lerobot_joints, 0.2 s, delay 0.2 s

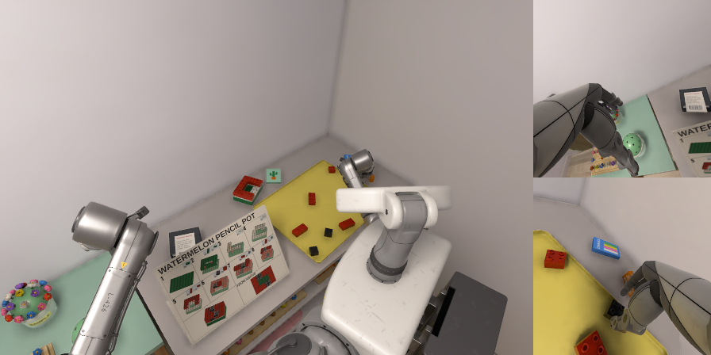R joints 4 26 37 94 -10 -89 49, 372 -749 841, 0 0 -100, 5 -100 0, 27, tips 14 20 134, 16 81 136, 7 47 80, -11 44 71. L joints 62 70 -29 124 71 -98 59, 606 296 1238, 0 0 -100, -100 0 0, 104, tips 9 10 133, 25 -112 135, 6 -113 135, -11 -113 131. Torso joints 762. Base. Camera 17 417 1913, 46 -57 -68, -79 -62 -1
{"right_j1.pos": 4.4, "right_j2.pos": 26.2, "right_j3.pos": 36.9, "right_j4.pos": 94.1, "right_j5.pos": -9.9, "right_j6.pos": -89.4, "right_j7.pos": 49.0, "right_grip.pos": 27, "right_thumb_x.pos": 13.6, "right_thumb_y.pos": 20.1, "right_thumb_z.pos": 134.2, "right_index_x.pos": 15.9, "right_index_y.pos": 80.9, "right_index_z.pos": 135.8, "right_middle_x.pos": 6.8, "right_middle_y.pos": 46.8, "right_middle_z.pos": 80.0, "right_ring_x.pos": -10.7, "right_ring_y.pos": 43.6, "right_ring_z.pos": 71.3, "left_j1.pos": 62.2, "left_j2.pos": 70.1, "left_j3.pos": -28.6, "left_j4.pos": 124.1, "left_j5.pos": 71.0, "left_j6.pos": -98.3, "left_j7.pos": 59.1, "left_grip.pos": 100, "left_thumb_x.pos": 8.8, "left_thumb_y.pos": 10.0, "left_thumb_z.pos": 133.1, "left_index_x.pos": 24.9, "left_index_y.pos": -112.4, "left_index_z.pos": 134.9, "left_middle_x.pos": 6.5, "left_middle_y.pos": -112.6, "left_middle_z.pos": 135.3, "left_ring_x.pos": -11.3, "left_ring_y.pos": -113.2, "left_ring_z.pos": 131.3, "t1.pos": 761.6, "forward.pos": 0.0, "left.pos": 0.0, "turn_left.pos": 0.0}

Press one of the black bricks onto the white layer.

{"right_j1.pos": 4.0, "right_j2.pos": 25.2, "right_j3.pos": 36.5, "right_j4.pos": 92.5, "right_j5.pos": -10.6, "right_j6.pos": -87.0, "right_j7.pos": 49.9, "right_grip.pos": 16, "right_thumb_x.pos": 14.9, "right_thumb_y.pos": 27.0, "right_thumb_z.pos": 134.3, "right_index_x.pos": 16.0, "right_index_y.pos": 71.3, "right_index_z.pos": 135.8, "right_middle_x.pos": 6.8, "right_middle_y.pos": 47.0, "right_middle_z.pos": 79.8, "right_ring_x.pos": -10.7, "right_ring_y.pos": 43.3, "right_ring_z.pos": 70.8, "left_j1.pos": 62.2, "left_j2.pos": 70.1, "left_j3.pos": -28.6, "left_j4.pos": 124.1, "left_j5.pos": 71.0, "left_j6.pos": -98.3, "left_j7.pos": 59.1, "left_grip.pos": 100, "left_thumb_x.pos": 8.8, "left_thumb_y.pos": 10.0, "left_thumb_z.pos": 133.1, "left_index_x.pos": 24.9, "left_index_y.pos": -112.4, "left_index_z.pos": 134.9, "left_middle_x.pos": 6.5, "left_middle_y.pos": -112.6, "left_middle_z.pos": 135.3, "left_ring_x.pos": -11.3, "left_ring_y.pos": -113.2, "left_ring_z.pos": 131.3, "t1.pos": 761.6, "forward.pos": 0.1, "left.pos": 0.0, "turn_left.pos": 0.0}
